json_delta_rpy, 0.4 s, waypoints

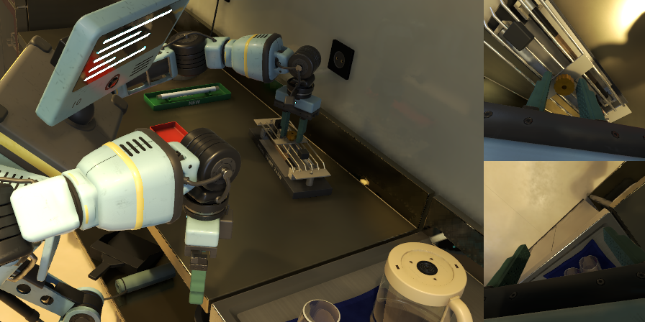R 424 -338 211, 0 0 -100, 0 100 0, 110. L 646 350 89, 0 0 -100, -82 58 0, 37. Base. Camera 415 -1079 881, 6 85 -53, 99 -1 11

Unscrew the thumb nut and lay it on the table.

{"right": {"position": {"x": 0.0, "y": 0.0, "z": -0.4}}, "left": {"position": {"x": -0.1, "y": -0.3, "z": 0.6}, "rotation": {"roll": 0.0, "pitch": -0.1, "yaw": -16.5}, "grip": 0.18}, "base": {"forward": 0.0, "left": -0.1, "turn_left": 0.0}}
